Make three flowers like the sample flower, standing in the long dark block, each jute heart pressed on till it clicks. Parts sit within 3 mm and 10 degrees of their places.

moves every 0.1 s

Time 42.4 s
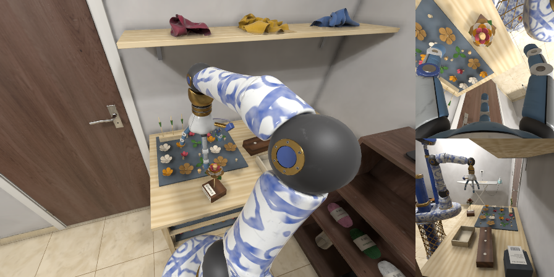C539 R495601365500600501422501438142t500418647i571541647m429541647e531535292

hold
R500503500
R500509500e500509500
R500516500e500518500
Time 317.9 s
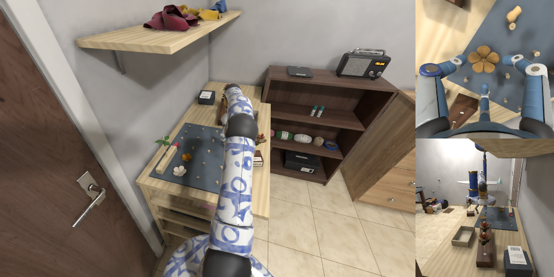C539 R528644432500600499401500514073t500455647i538522646m462522646e524572352

hold
R500500500
R500502500
R501512499500501500500
R503522498499502499500
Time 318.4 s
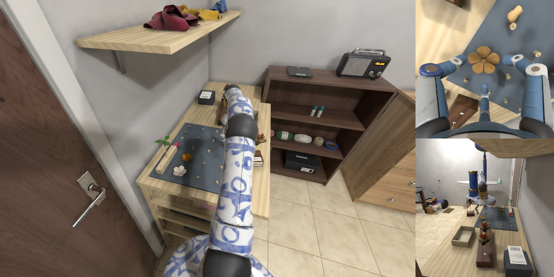C539 R529646432500600499401501515073t500455647i538522646m462522646e524572352

R502522499
R500516499
R500509499
R500504500
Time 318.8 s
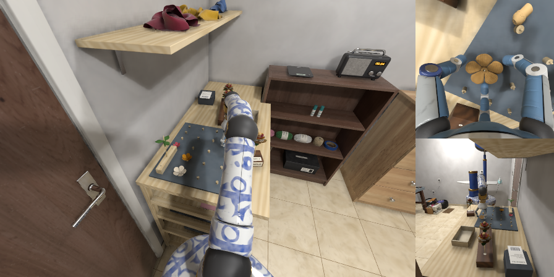C539 R529653431501600498401502516073t500455647i538522646m462522646e524574353

hold
R500500500
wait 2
Rt500503500i498498500m502499500
R500499500t500505500i496497500m504498500
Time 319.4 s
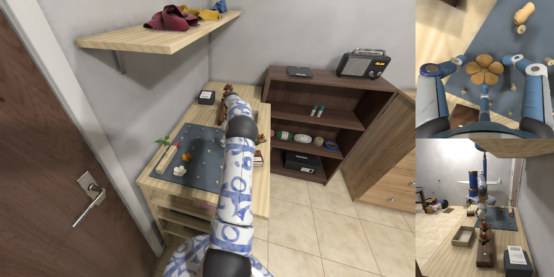C539 R529654431501600498401502516071t500457647i537522646m463521646e524574353

Rt500505500
Rt500505500i496498500m504498500
Rt500501500i499500500m501500500
hold
hold
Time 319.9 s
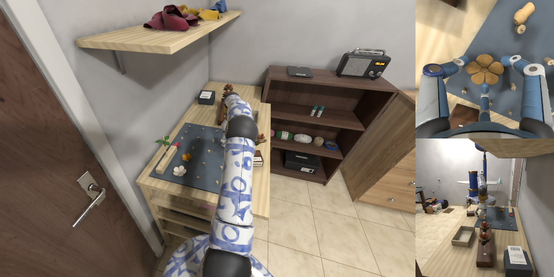C539 R529654432501600498401502516066t500460647i535520646m465521646e524574353

Rm501499500
R500498500
R500497500
R500494500
R498491500
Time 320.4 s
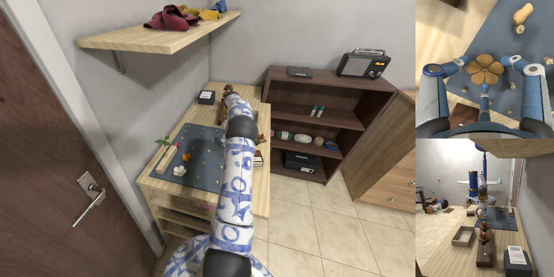C539 R529653431501600498401502516066t500460647i535520646m464521646e524574352

R491483497500501500500
R482476494500503500500
R469471491500507500500
R460471489500510501500
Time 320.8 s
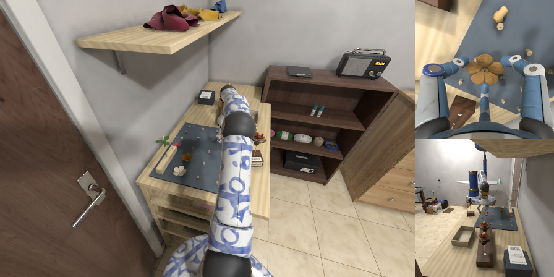C539 R521643429501600498402501521066t500460647i535520646m464521646e520568350

R455472487500512501500e483481488
R453473487500513500500e482484489
R452475487500513500500
R452476486500513501500
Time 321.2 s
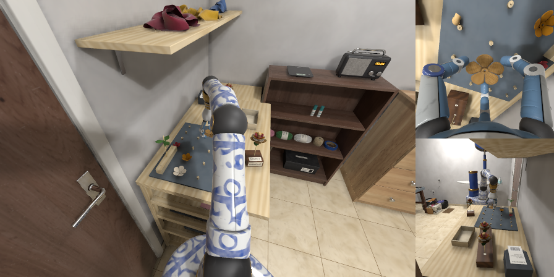C539 R501632424501600498408501539066t500460647i535520646m464521646e512561344

R452477486500513501500
R452477487499513500500
R451478487499513500500
R450479486500513501500
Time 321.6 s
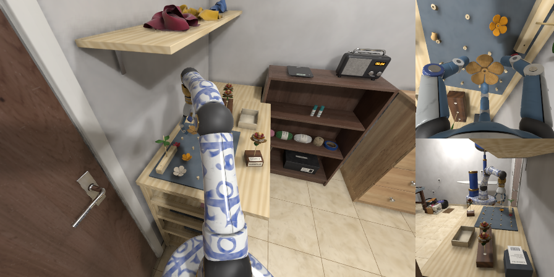C539 R480622418500600498417502556066t500460647i535520646m464521646e502557341

R450480486500513501500
R451481487500512501500
R456484488500511500500
R464486489500509500500
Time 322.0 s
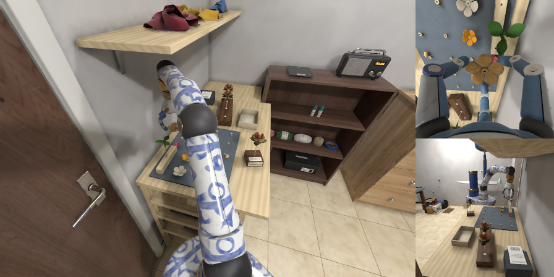C539 R462614413500600498428501569066t500460647i535520646m464521646e492558339

R475492493
R485497496
R493499498500500501500
R496499499
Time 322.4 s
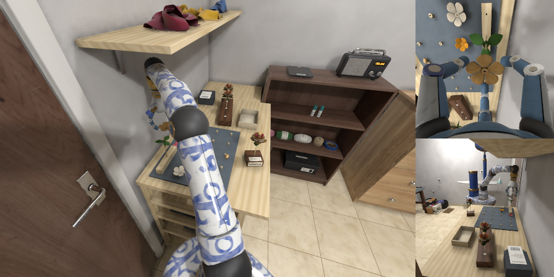C539 R452611410499600498432501573066t500460647i535520646m464521646e488559339

hold
hold
hold
R499501492499500500500
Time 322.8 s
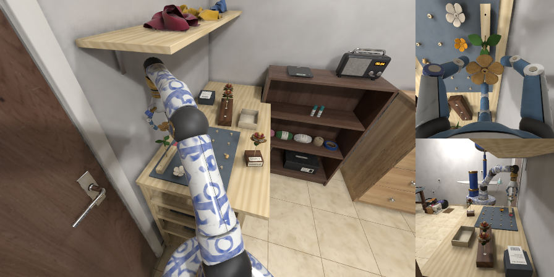C539 R451611410499600498432501573066t500460647i535520646m464521646e488559339

R496502485498500500500
R495502482498500499500
R496503484
R497504489499500500500
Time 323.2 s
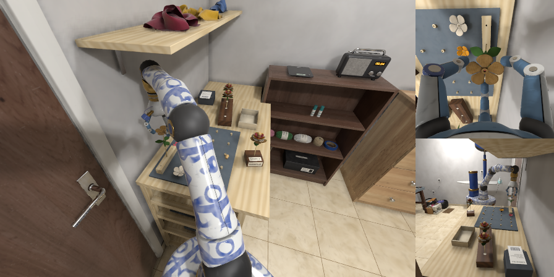C539 R450613404500600496432503573066t500460647i535520646m464521646e489555335

R498503493
R499503497
R500503499
R500504500
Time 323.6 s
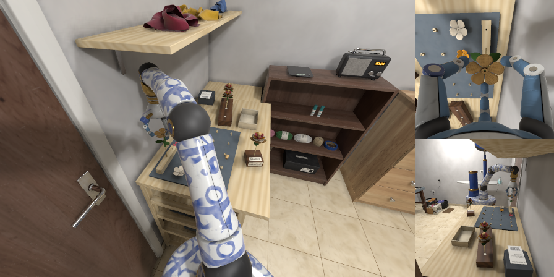C539 R449614402500600495432503573066t500460647i535520646m464521646e489554333

R500505500
R500504500
R500503500
R500505499
